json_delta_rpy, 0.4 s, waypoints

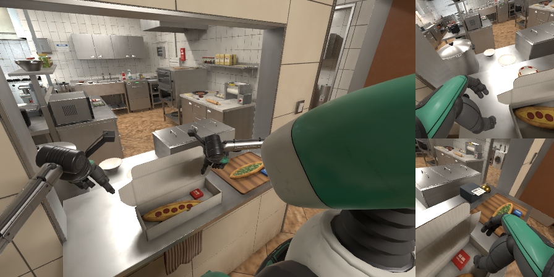R 525 -133 164, 39 15 -91, 34 -94 -1, 51, tips 15 14 124, 24 80 125, 6 80 125, -10 40 64, -22 40 56. L 549 234 230, 6 -37 -93, -98 -18 1, 48, tips 15 -15 124, 24 -77 126, 6 -78 125, -10 -40 66, -21 -39 60. Base. Camera -13 246 606, 74 -52 -42, -58 -82 0

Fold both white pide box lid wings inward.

{"right": {"position": {"x": 28.2, "y": -57.2, "z": 43.8}, "rotation": {"roll": -0.1, "pitch": 1.4, "yaw": 28.8}, "grip": 0.54, "thumb": {"thumb_x": 0.0, "thumb_y": -0.1, "thumb_z": 0.0}, "index": {"index_x": 0.1, "index_y": -0.5, "index_z": 0.0}, "middle": {"middle_x": 0.0, "middle_y": -0.1, "middle_z": 0.0}, "ring": {"ring_x": 0.0, "ring_y": 0.0, "ring_z": 2.0}, "little": {"little_x": 0.0, "little_y": 0.0, "little_z": 2.4}}, "left": {"position": {"x": 29.8, "y": -11.6, "z": -17.0}, "rotation": {"roll": 0.1, "pitch": -0.2, "yaw": 0.1}, "grip": 0.47, "thumb": {"thumb_x": -0.1, "thumb_y": -1.1, "thumb_z": 0.0}, "index": {"index_x": 0.0, "index_y": 0.4, "index_z": -0.1}, "middle": {"middle_x": 0.0, "middle_y": 0.7, "middle_z": 0.0}, "ring": {"ring_x": -0.3, "ring_y": 0.0, "ring_z": -0.2}, "little": {"little_x": 0.2, "little_y": -0.1, "little_z": 0.4}}, "base": {"forward": 0.2, "left": 0.4, "turn_left": 0.0}}
